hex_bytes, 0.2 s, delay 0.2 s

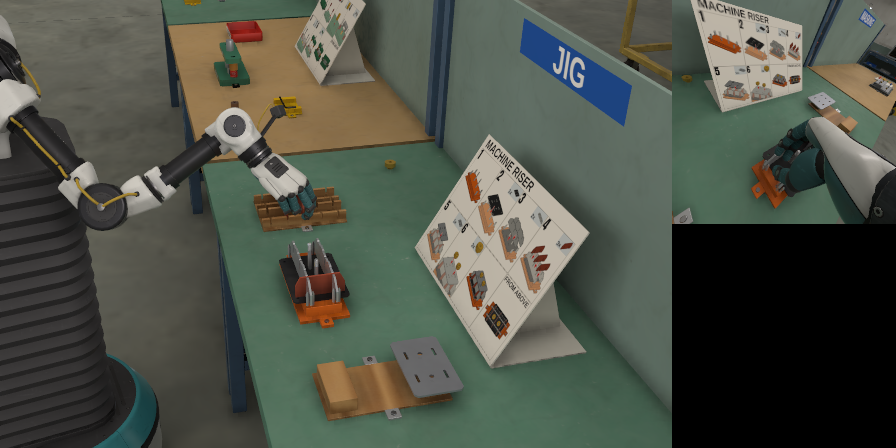R -64 823 1492, 25 95 21, 72 -4 -69, 13, tips 15 33 124, 24 60 126, 6 61 125, -10 40 66, -22 39 59. Base. Camera 960, 0 50 87, 100 -1 0

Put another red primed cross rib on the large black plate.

90C6DF85F87681C649DD6800800800800800800800800800800800800800800800800800800
